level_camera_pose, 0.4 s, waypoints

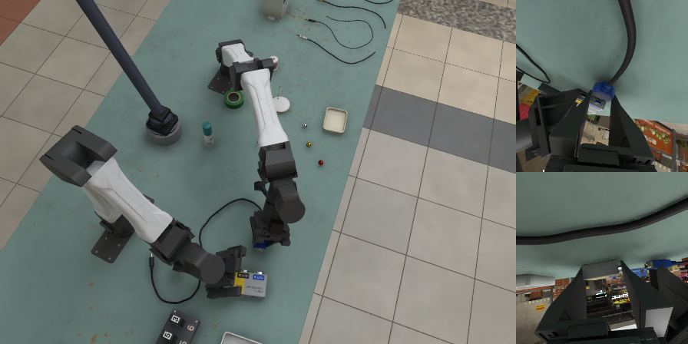R -33 1045 252, 72 69 -7, 10 0 100, 61. L 31 1035 351, -21 77 -60, 97 24 -3, 35. Camera 1060, 2 88 47, 100 -2 0
R492761313572569493510500600061 L508759338479577440597524497035

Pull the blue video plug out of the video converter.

R492761313572569493510500600051 L508758337479576439597524497021
